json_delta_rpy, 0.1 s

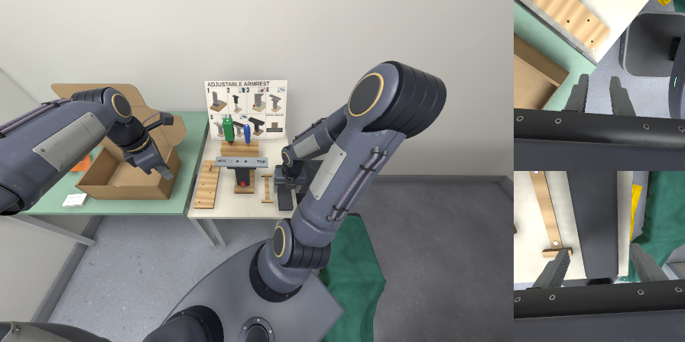R 262 -371 55, 0 -1 -100, -59 -81 1, 80. L 440 -18 276, -1 -13 -99, -100 5 1, 28. Base. Camera 31 -45 697, 48 -36 -80, -60 -80 0

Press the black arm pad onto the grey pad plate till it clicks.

{"right": {"position": {"x": 4.7, "y": -3.6, "z": -6.7}}, "left": {"position": {"x": -0.3, "y": 0.4, "z": 0.1}}}
